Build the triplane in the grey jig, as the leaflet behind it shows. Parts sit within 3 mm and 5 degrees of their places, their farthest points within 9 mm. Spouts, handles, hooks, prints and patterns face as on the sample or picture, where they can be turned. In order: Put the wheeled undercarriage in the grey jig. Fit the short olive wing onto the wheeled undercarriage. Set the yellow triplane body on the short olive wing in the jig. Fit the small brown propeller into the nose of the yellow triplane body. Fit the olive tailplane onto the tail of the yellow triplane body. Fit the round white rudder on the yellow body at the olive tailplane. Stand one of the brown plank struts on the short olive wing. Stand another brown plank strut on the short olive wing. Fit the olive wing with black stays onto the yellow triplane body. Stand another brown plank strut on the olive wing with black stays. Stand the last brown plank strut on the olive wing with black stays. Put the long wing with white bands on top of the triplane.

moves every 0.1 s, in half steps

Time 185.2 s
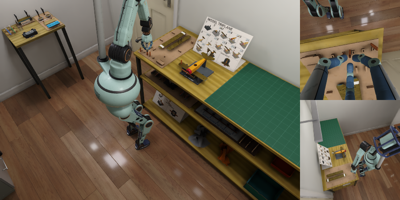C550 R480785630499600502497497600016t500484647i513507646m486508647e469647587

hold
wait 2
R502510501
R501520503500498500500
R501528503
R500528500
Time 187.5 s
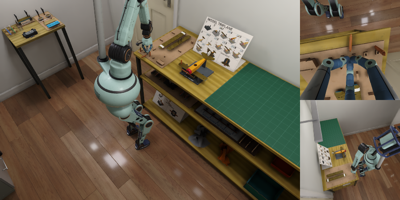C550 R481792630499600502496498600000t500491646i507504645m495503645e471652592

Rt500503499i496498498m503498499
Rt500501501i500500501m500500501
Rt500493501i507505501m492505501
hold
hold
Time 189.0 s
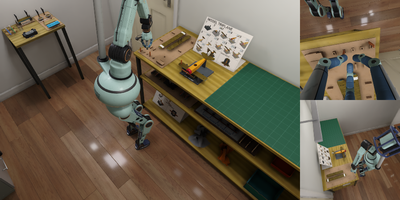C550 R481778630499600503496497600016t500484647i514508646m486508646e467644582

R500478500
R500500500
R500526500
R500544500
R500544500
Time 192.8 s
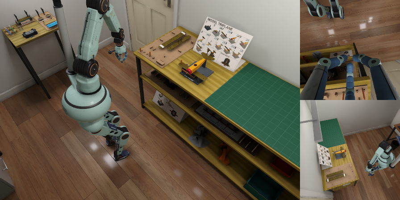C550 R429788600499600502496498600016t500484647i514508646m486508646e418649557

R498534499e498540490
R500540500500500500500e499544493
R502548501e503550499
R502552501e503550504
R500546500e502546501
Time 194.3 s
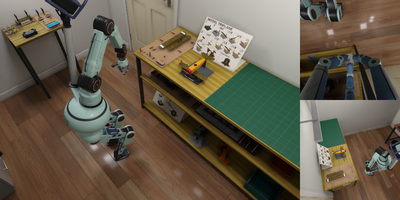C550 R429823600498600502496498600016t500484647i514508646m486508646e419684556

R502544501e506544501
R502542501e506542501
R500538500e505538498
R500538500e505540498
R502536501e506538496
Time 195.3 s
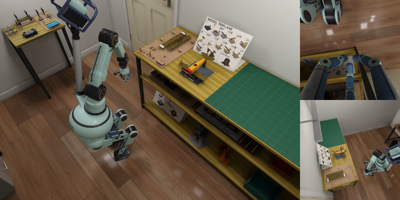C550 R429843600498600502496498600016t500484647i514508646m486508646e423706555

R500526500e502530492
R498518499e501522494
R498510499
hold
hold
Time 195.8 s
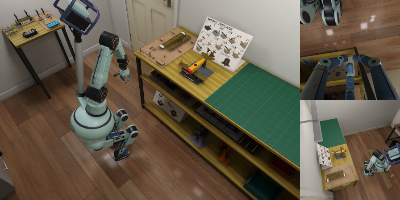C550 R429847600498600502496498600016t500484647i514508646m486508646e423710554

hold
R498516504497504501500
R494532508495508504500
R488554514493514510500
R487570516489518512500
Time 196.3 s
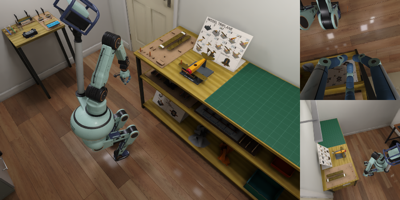C550 R427856602494600498503502600016t500484647i514508646m486508646e425715561

R483584516487520511500
R477594513486522513500
R473596509486524513500
R473596504485524512500
R470594501486522511500
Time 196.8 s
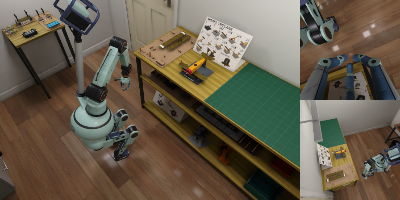C550 R420881604480597486523518596016t500484647i514508646m486508646e431737580

R469594495488522510500
R468592492488522510500
R466592487486522509500
R464590483486522509500
R463588481486520509500
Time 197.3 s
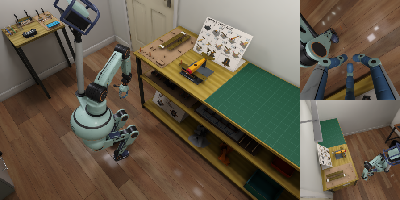C550 R411906601468592479540533586016t500484647i514508646m486508646e434762591

R463588476487520507500
R462586474487520507500
R459584470487522507500
R458582467486520506500
R458580463487520504500
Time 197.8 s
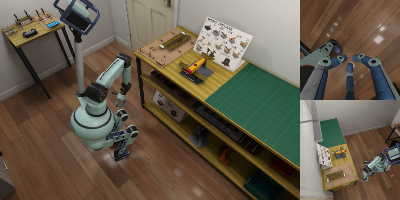C550 R399929593458587474552547572016t500484647i514508646m486508646e433787595

R456580459487520504500
R455576457488520505500
R453574456488518505500
R452572453487518504500
R451568450485518503500
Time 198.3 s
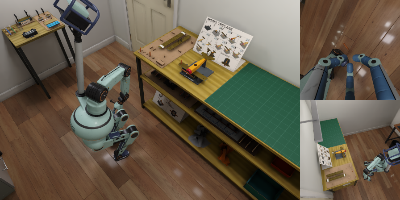C550 R388948582450582471560557556016t500484647i514508646m486508646e430811594

R450566445487518504500
R451564443487518503500
R455556448487518503500
R459550452488516501500
R470546462493510501500
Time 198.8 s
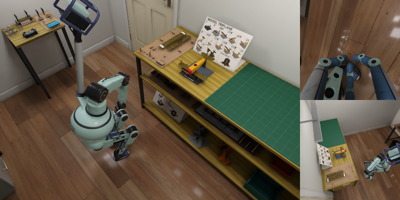C550 R375964567443576469566565538016t500484647i514508646m486508646e425831588

R479542476495506502500
R489536487497504501500
R496528495
R501514498
hold
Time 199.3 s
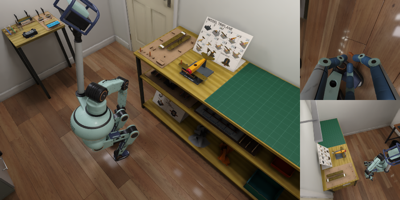C550 R372973564441575469567566534016t500484647i514508646m486508646e422840583

hold
R499500502
hold
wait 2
R498506499
R496510500
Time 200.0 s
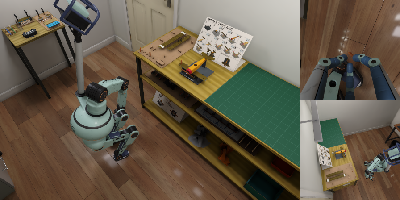C550 R372973564442575470567566535016t500484647i514508646m486508646e422840583

R496510500
R496510500502500501500
hold
hold
hold
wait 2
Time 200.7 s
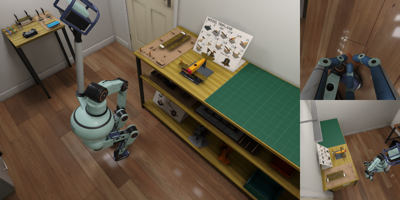C550 R371975564441575470566566535016t500484647i514508646m486508646e421842582

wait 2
R500504500498500499500
R500508500
R500508500
R500506500
hold
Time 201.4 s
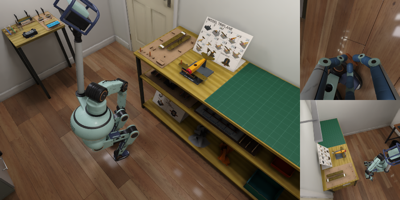C550 R371976564441575469567566535016t500484647i514508646m486508646e420843581

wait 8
Rt500503499i498498499m502499499
Rt500506498i494496497m506496497
Rt500502499i498499499m501499499
Rt500503498i496498498m504498498
Rt500499501i501501501m499501501
Rt500502499i497498499m503499499
Rt500503499i497498499m503498499
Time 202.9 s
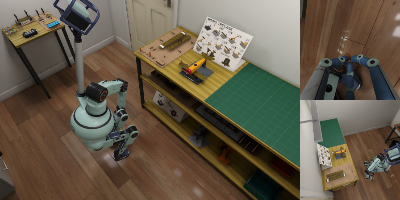C550 R371976564441575470567566535007t500488645i510506645m490506645e420843581

hold
Rt500496502i504502502m496502502
Rt500496502i504503503m496502503
hold
R500496500i501501501
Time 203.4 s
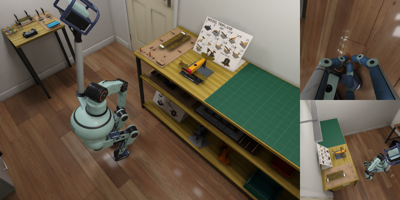C550 R371976564441575470567566535010t500487646i511507647m488507647e420843581

R500482500
R499468502
R497456510
R491448518
R484448526
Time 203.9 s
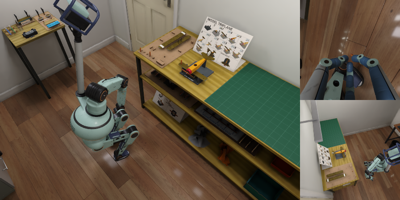C550 R370967566442575470567566535011t500487646i511507647m488507647e421835587

R482454531
R484466526
R491478518
R495488509
hold
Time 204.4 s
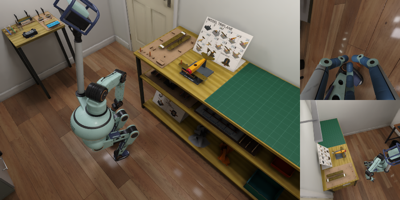C550 R367959571442575470567566535011t500487646i511507647m488507647e418826592

hold
hold
Rt500494503i505503502m496503502
Rt500478507i521512506m480512506
Rt500459506i535520506m468519506
Rt500446499i550529498m452528499
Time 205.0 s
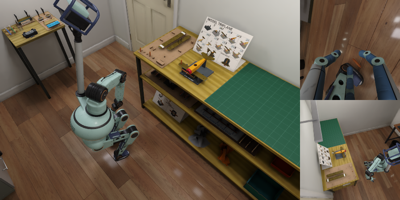C550 R367959571441575470567566535071t500455654i537522653m464521653e419826592

Rt500457495m465520497
Ri525514494m477513495
Rt500491497i511506496m487508495
Rt500496498
Rt500496499m495503498
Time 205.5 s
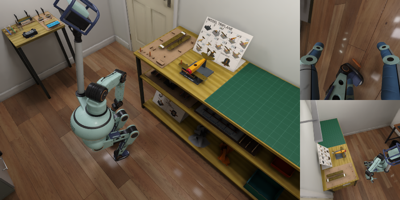C550 R367959571441575470567566535142t500421648i570541647m431540648e419826592

Rt500497499
R500502500500498500500t500507500i493496500m506496500
R499502497503494499500t500512500i490494500m510494500
R498504495506492496500t500511499i491495499m509495499
R499504493506490496500t500508499i491495499m508495499
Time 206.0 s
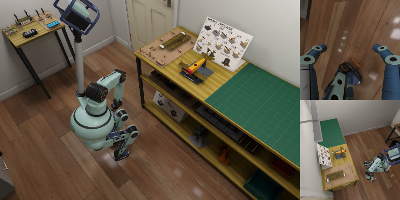C550 R366960571443576469566564538125t500429647i561535647m439536647e418826593

R500504491506486496500t500506500i491494500m509495500
R499506493509484496500t500505500i490494500m510494500
R499506493511484497500t500506500i489494500m510494500
R500506491511482497500t500507500i490494500m510494500
R501506489512480495500t500508500i490494500m510494500
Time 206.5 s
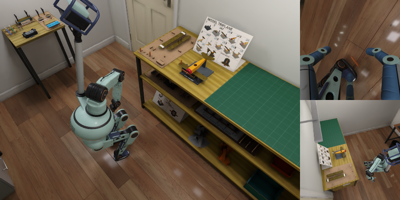C550 R367961568452581468561558555093t500441647i545526647m455526647e414826594

R500506491512478495500t500508499i490494496m510494498
R500506491512478495500t500508500i490494493m510494494
R500508491512476495500t500509500i488493487m510494490
R500508491513474496500t500510499i489494489m511494488
R499506493513474496500t500512494i490495494m510494492
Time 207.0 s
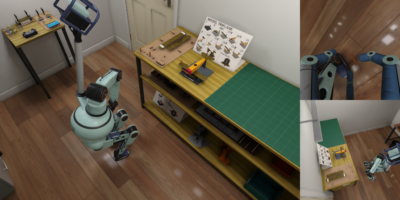C550 R367964566463587468548547574056t500455646i527515633m472516635e409825595

R501506494513476496500t500512490i492496498m509495496
R501506494514474494500t500512488i495497500m507496499
R501508494514472494500t500511492i497498500
R500506496512476495500t500508496
R502506496508482497500t500506499
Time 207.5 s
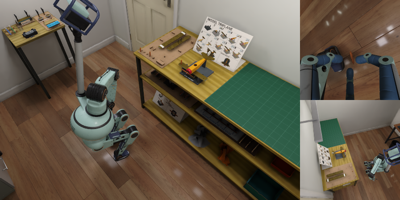C550 R368965565474592471531536588033t500473633i520512633m480512633e403824597

R503506499508482497500t500505500
R501506498511478497500t500496501i494497497m506497497
R498506499513476496500t500501500i500499500m500500499
R500506500515472497500i501500500m499501500
R500506500515470497500
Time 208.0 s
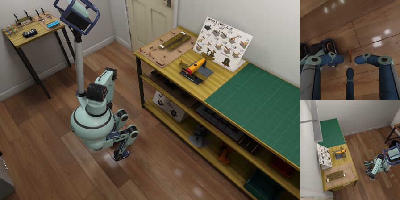C550 R368967565483596477511525596029t500476633i519511632m481511632e399824597

R499508502513472496500
R498508504513474496500
R498508504513474496500t500501500
R499506502513474496500
R498506504511474497500
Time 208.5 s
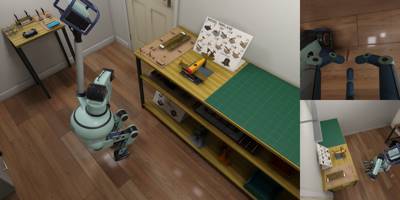C550 R368969566492599486487513598029t500477633i520511632m481512632e393826597

R497506505511474497500
R497506505511476497500
R497504505511478497500
R497504505511480497500
R496504503508480497500
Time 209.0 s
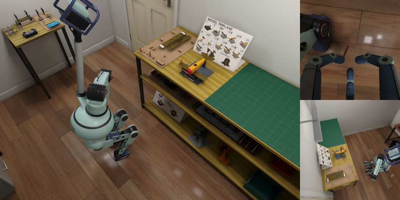C550 R367971567497600494466505594029t500477633i520511632m481512632e388827596

R496504503508482497500
R497504505508486497500
R495502504505488498500
R498500504505488498500
R499500502
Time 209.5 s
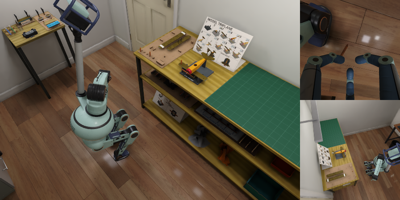C550 R367971568500600500454500589029t500477633i520511632m481512632e385828596

hold
hold
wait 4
R501510494
R504518488
R506522485
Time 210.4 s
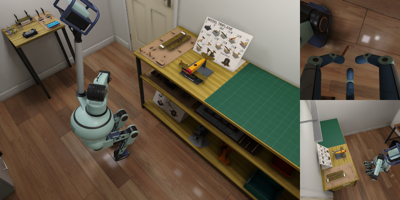C550 R367973567500600500454500589029t500477633i520511632m481512632e385830595

R506522483498500499500
R506520485
R505516487
R504510493501502498500
R501504498
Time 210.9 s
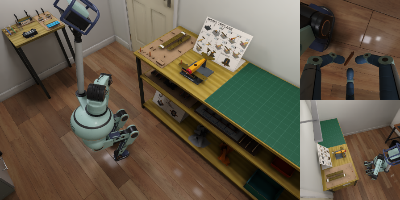C550 R368978564501600499455501589029t500477633i520511632m481512632e387835592

R500500500500500500500
hold
hold
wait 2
R500506500
R500514500501500498500
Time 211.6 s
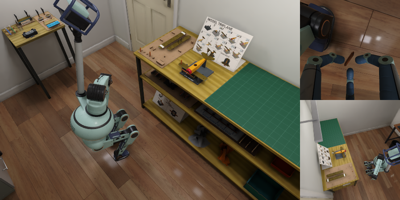C550 R368978564501600499455501589029t500477633i520511632m481512632e387836592

R500514500
R500512500
R500508500
hold
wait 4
R500498500
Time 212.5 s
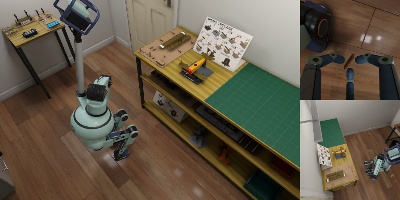C550 R368981564501600499455501589029t500477633i520511632m481512632e386838590

hold
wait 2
R500502500
hold
R500502500
hold
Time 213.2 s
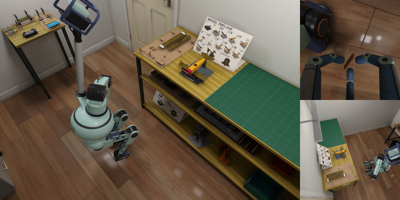C550 R368981564501600499455501589029t500477633i520511632m481512632e386838590

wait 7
Rt500505500i496498501m504498501
hold
Rt500505500i496498500m504497500
Rt500504500i495497500m505497500
Rt500504500i495497500m504497500
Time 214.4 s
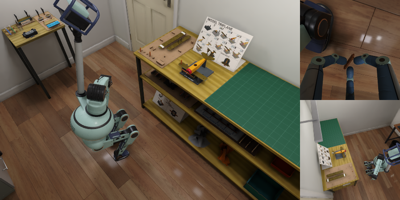C550 R368981564501600499455501589018t500483633i515508633m485509633e386838590

Rt500504500i495497500m504497500
Rt500504500i495497500m505497500
Rt500500499i495497500m505497500
Rt500499499i500500499m505497499
Rm505497499
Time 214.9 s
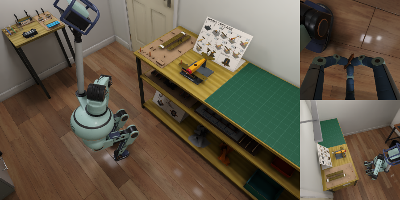C550 R368981564501600500455501589008t500485633i509506634m492505633e386838590

Ri499499499m503498499
Rt500503499i495497498m502498498
Rt500503498
hold
Rt500503499i498498499
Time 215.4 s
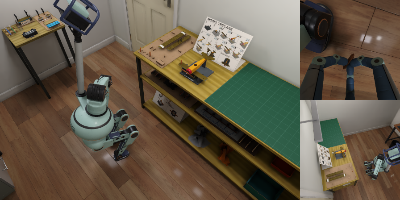C550 R368981564501600499455501589005t500486632i507505632m493504633e386838590

Ri499498499
hold
hold
R500498500
R500494500
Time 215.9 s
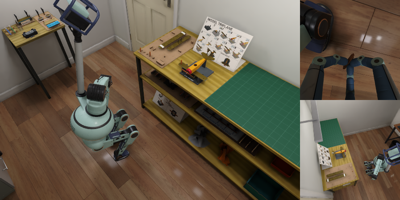C550 R368981564501600500455501589005t500486633i507505632m493504633e386838590

R500490500
R498488499
R498488499
R500486500
hold
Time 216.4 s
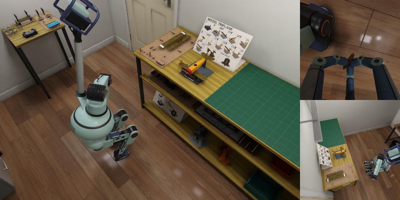C550 R368977564501600499455501589005t500486633i507505632m493504633e386835592

hold
R500500500m501497498
hold
hold
R500498500
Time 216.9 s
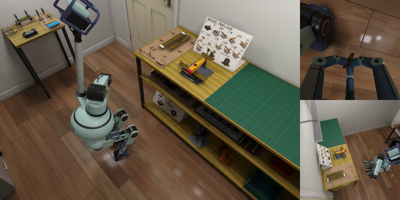C550 R368977564501600499455501589005t500486633i507504632m493504632e386835592

R500494500
R500492500
R500494500
R500494500
R500492500
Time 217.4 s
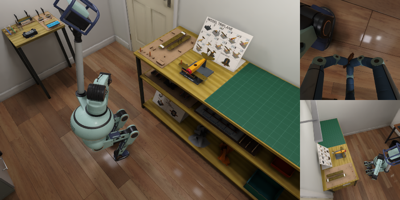C550 R368975564501600499455501589005t500486633i507504632m493504632e386833593

R500492500
R500494500
hold
hold
R500500500t500503497i498498498m501498499
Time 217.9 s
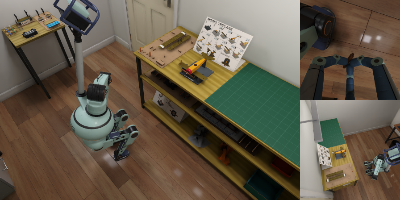C550 R368974564501600500455501589005t500486633i507504632m493504632e386832594

hold
Rt500502498m502499498
hold
hold
R500498513498500504500
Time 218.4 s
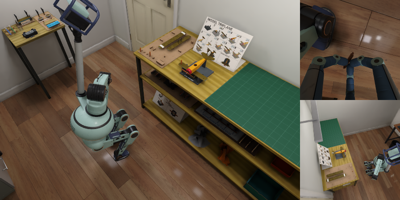C550 R368974564501600499455501589004t500486632i507504632m493504632e386832594

R503498529497502510500
R510496546497502514500
R519494559498502517500
R535492568497500519500
R552492570495498518500
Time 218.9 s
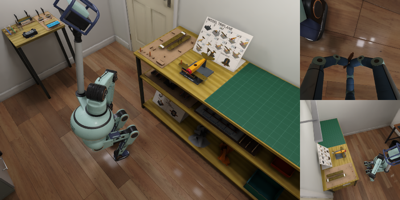C550 R374973578487599496456497590004t500486632i507504632m493504632e399828596

R565496561495498513500
R575500552495496509500
R574502540495496506500
R570504529494496504500
R572508521496496500500
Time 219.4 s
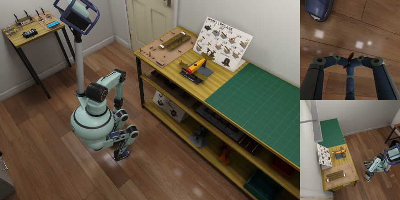C550 R393973590480598491453499588004t500486632i507504632m493504632e417826593

R581510517495496497500
R587510514493496496500
R589512510493496496500
R589512503492496494500
R587510497492496494500
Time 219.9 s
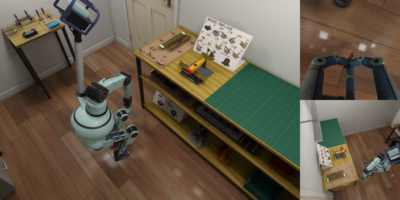C550 R417976592484597484449506586004t500486632i507504632m493504632e429829586

R582508497492498494500
R572506496492498494500
R554504496494498495500
R536502496
R520502497499500497500
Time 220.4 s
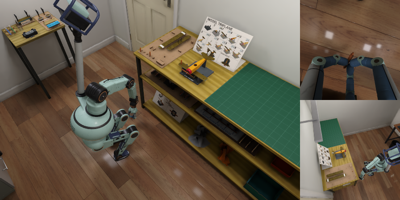C550 R432977591488597479449512585004t500486632i507504632m493504632e435833581

R507500499499500497500
hold
hold
hold
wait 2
R500492500e498492499
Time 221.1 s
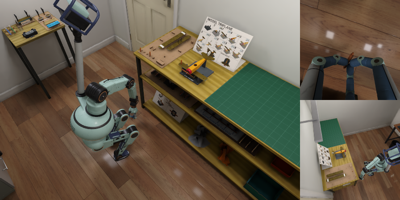C550 R433977591489597478449513585004t500486632i507504632m493504632e435833581

R500482500e496482498
R500472500e496474495
R500464500e494466495
R500454500e494456495
R500448500e495448497
